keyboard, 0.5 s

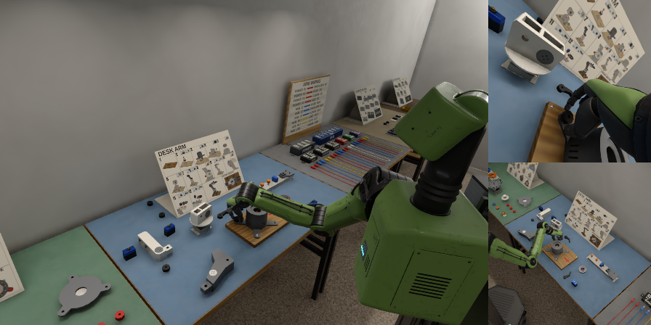R 17 783 993, 18 98 11, -52 0 86, 14, tips 7 27 124, 23 68 126, 6 45 70, -10 42 62. Base. Camera 826, 3 46 89, 100 -6 0

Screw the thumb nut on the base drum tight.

> x14 thumb 9 14 -1 index -5 -15 -3
